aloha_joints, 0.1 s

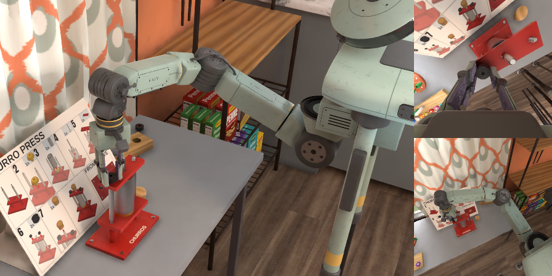R joints 0 113 -83 77 -69 101 -64, 648 372 232, 0 0 -100, -58 -81 0, 27. Torso joints 572. Base. Camera -10 1414 1147, 31 -78 -55, -91 -41 7
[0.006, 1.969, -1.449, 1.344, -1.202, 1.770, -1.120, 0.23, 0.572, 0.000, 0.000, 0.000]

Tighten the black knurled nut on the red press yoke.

[0.008, 2.008, -1.498, 1.339, -1.156, 1.734, -0.624, 0.14, 0.572, 0.000, 0.000, 0.000]
